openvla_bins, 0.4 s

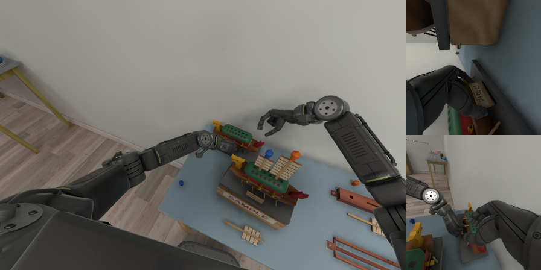R 221 -16 599, -45 70 55, -42 -71 56, 22, tips 13 22 104, 20 57 106, 5 57 105, -8 33 56, -18 33 50. L 131 61 790, 36 -4 93, -86 -41 31, 39, tips 13 -4 104, 13 -72 105, 5 -38 53, -9 -36 47, -18 -35 43. Base. Head 15 52. Camera 714, 0 -61 -79

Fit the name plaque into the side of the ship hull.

128 128 128 128 128 128 69 128 128 128 128 128 128 128 128 128 128 128 128 128 128 128 127 130 131 130 131 126 76 128 128 128 128 128 128 128 128 128 128 128 128 128 128 128 128 128 128 128 128
